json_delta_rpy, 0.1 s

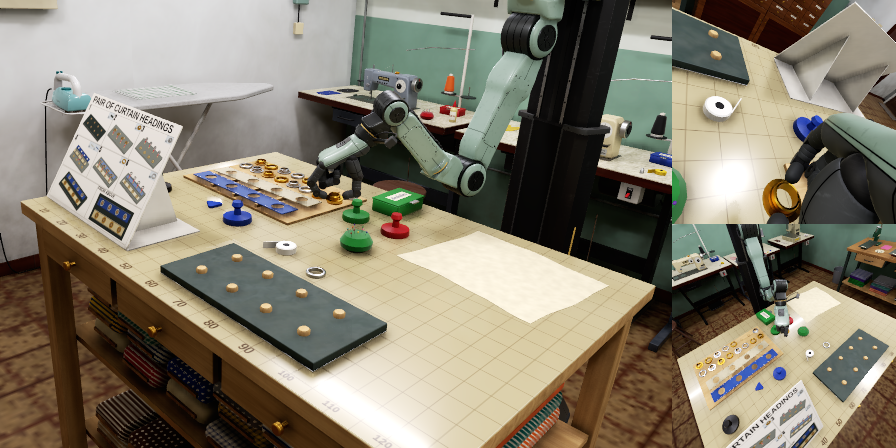R 639 -3 83, 0 -1 -100, 92 -39 0, 22, tips 23 28 129, 23 83 131, 8 54 76, -13 51 68. Base. Camera 1356 1239 595, -47 -80 -37, -87 48 7

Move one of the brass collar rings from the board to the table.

{"arm": {"position": {"x": 9.4, "y": 22.2, "z": -0.1}, "grip": 0.05}}
